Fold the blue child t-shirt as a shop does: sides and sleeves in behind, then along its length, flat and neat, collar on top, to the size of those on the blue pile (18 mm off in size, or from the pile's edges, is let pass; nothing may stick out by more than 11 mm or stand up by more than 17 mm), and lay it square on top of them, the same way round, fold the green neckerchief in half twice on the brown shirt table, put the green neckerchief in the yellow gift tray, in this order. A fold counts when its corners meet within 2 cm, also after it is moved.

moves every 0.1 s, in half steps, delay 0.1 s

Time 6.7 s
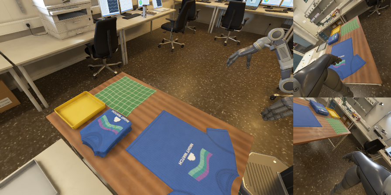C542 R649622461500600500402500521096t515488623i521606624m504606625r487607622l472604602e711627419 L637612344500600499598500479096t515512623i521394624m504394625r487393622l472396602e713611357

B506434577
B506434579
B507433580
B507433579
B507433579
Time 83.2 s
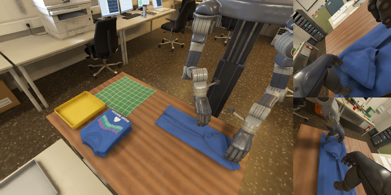C542 R573653375497599510527510404065t515507624i521587625m504587625r488587622l473588609e573637460 L608674339499600500562501578078t515500625i521407626m504407625r487407622l472405607e686634407

hold
Lt501498500i500502500m500501500r500505500l500505502
R498500502 Lt501491501i500505500m500504500r500506500
Lt501490501i500506500l500505502
Lt500494500i500504500r500503500
Lm500503500r500503500l500503500
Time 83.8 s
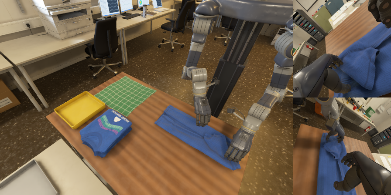C542 R573653375497599510527510404065t515507624i521587625m504587625r488587622l473588609e573637460 L608674339499600500562501578068t515494625i521411625m504410625r487413622l472411609e686634407

Lt500499500r500503500l500503500
Li500502500m500503500r500503500l500503500
R502498500 Lt500499500
R502498498 Lt500501500i499500500m500501500r500498500l500498500
R505500497500502500500 Lt500504499i500496500m500496500r500492500l500493498
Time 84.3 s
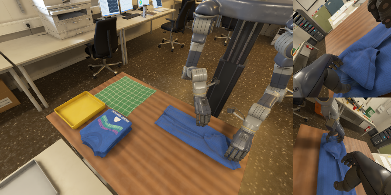C542 R573653375497599510527510404065t515507624i521587625m504587625r488587622l473588609e573637460 L608674339499600500562501578067t515494625i521412625m504412625r487416622l472415610e686634407

R507502491 Lt500507499i500493500m500494500r500489500l500491497
R510502487 Lt500506500l501495499
R513504484500502500500 Lt500508500i500493500m500492501r500494499l500497499
R513506482500504500500 Ll500498500
R514506478 Lt501507499i500493499m500492500r500496500l499495498
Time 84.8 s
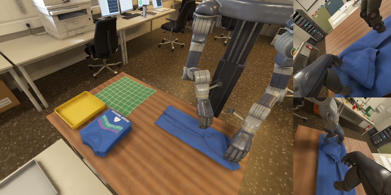C542 R576654371497599510525511404065t515507624i521587625m504587625r488587622l473588609e572636457 L608674339499600500562501578084t515503624i521403626m504404625r487403621l473406607e686634407

R516506476500502500500 Lt501508499i500493499m500490500r500495500l500494498
R516506476500504500500 Lt501508499i500494499l500496498
R516506474498504500500 Lt500507498i500495499m500490500r501496500l500496498
R516508476498504500500 Li500500501
R516508478 Lt500504498i500501500m500492499r500497500l500496498
